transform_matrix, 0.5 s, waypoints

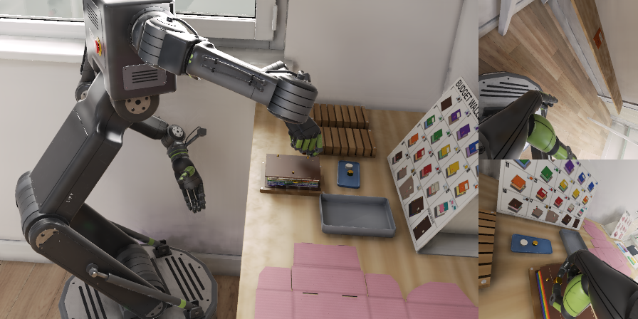R 400 -283 840, 1 0 -100, 34 -94 0, 4, tips 18 33 106, 18 59 108, 6 45 63, -10 42 56, -22 42 51. L 175 -23 607, -40 -91 -8, -52 16 84, 96, tips 15 12 123, 21 -106 124, 4 -106 125, -13 -107 122, -28 -104 102. Base. Camera -338 -1427 1616, 37 78 -51, 91 -41 3
right matrix: 0.940 0.340 0.009 0.400 0.340 -0.940 0.001 -0.283 0.009 0.002 -1.000 0.840; gripper: 0.004; thumb: 0.018 0.033 0.106; index: 0.018 0.059 0.108; middle: 0.006 0.045 0.063; ring: -0.010 0.042 0.056; little: -0.022 0.042 0.051
left matrix: 0.755 -0.521 -0.398 0.175 -0.374 0.155 -0.914 -0.023 0.538 0.839 -0.078 0.607; gripper: 0.096; thumb: 0.015 0.012 0.123; index: 0.021 -0.106 0.124; middle: 0.004 -0.106 0.125; ring: -0.013 -0.107 0.122; little: -0.028 -0.104 0.102
base: 0.000 0.000 0.000

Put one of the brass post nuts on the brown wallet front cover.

right matrix: 0.941 0.339 0.008 0.402 0.339 -0.941 0.008 -0.282 0.011 -0.005 -1.000 0.838; gripper: 0.000; thumb: 0.018 0.039 0.103; index: 0.020 0.052 0.105; ring: -0.010 0.042 0.057
left matrix: 0.753 -0.524 -0.398 0.176 -0.375 0.156 -0.914 -0.023 0.541 0.838 -0.079 0.607
